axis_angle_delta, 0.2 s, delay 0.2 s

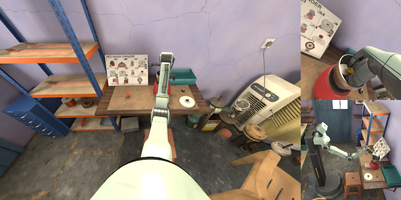R 845 -110 199, 12 -4 -99, 97 -20 12, 28, tips 20 33 149, 31 79 150, 9 80 149, -14 48 79. Base. Head 0 46. Camera 111 0 665, 69 0 -72, 0 -100 0

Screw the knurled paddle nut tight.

position: 0.0 -0.1 0.0; rotation: 0.02 -0.01 1.00 36.7; gripper: 2.8; thumb: 0.0 0.0 0.0; index: 0.0 0.1 0.0; middle: 0.0 0.0 0.0; ring: 0.0 0.0 0.0
base: 0.0 0.0 0.0
head: -0.1 0.0
